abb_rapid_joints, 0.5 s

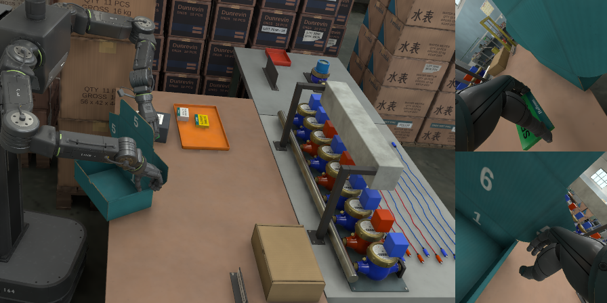R joints 66 71 -78 93 100 -46 -31, 529 -333 967, -1 1 -100, 72 70 0, 30, tips 12 18 104, 17 61 105, 3 60 105, -10 61 103, -24 63 92. L joints 82 31 -102 112 55 -47 39, 456 -21 963, -1 1 -100, -58 81 1, 81, tips 15 8 104, 14 -86 105, 3 -85 105, -9 -83 102, -23 -81 89. Torso joints 791. Base. Camera 713 -1676 2053, 3 83 -55, 98 8 18
T_ROB_R: MoveAbsJ [65.9,70.5,-78.4,92.6,100.2,-45.8,-30.9], vmax, fine, tool0;
T_ROB_R: g_MoveTo 29.8;
T_ROB_R: Set_thumb [12.4,18.1,104.3];
T_ROB_R: Set_index [17.4,60.5,105.3];
T_ROB_R: Set_middle [3.3,60.4,105.2];
T_ROB_R: Set_ring [-10.3,61.1,102.5];
T_ROB_R: Set_little [-23.5,62.7,91.9];
T_ROB_L: MoveAbsJ [82.2,30.8,-101.7,111.7,55.2,-47.3,39.5], vmax, fine, tool0;
T_ROB_L: g_MoveTo 80.6;
T_ROB_L: Set_thumb [14.6,8.4,103.9];
T_ROB_L: Set_index [13.7,-86.0,104.9];
T_ROB_L: Set_middle [3.2,-84.6,105.4];
T_ROB_L: Set_ring [-9.1,-83.2,101.8];
T_ROB_L: Set_little [-23.4,-81.2,89.3];
Set_torso [791.4];
Set_base [0.0,0.0,0.0];

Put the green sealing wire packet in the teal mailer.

T_ROB_R: MoveAbsJ [66.0,70.6,-78.4,92.6,100.2,-45.9,-30.9], vmax, fine, tool0;
T_ROB_R: g_MoveTo 29.9;
T_ROB_R: Set_thumb [12.5,17.5,104.5];
T_ROB_R: Set_index [17.4,61.1,105.9];
T_ROB_R: Set_middle [3.6,60.7,105.3];
T_ROB_R: Set_ring [-10.2,61.1,102.5];
T_ROB_R: Set_little [-23.5,62.8,91.9];
T_ROB_L: MoveAbsJ [82.6,56.3,-104.2,128.1,49.0,-45.9,41.6], vmax, fine, tool0;
T_ROB_L: g_MoveTo 66.6;
T_ROB_L: Set_thumb [13.8,-4.3,106.9];
T_ROB_L: Set_index [13.4,-80.4,106.9];
T_ROB_L: Set_middle [3.2,-81.5,106.0];
T_ROB_L: Set_ring [-8.6,-81.8,101.9];
T_ROB_L: Set_little [-23.7,-81.5,89.7];
Set_torso [790.3];
Set_base [0.1,-0.1,0.0];
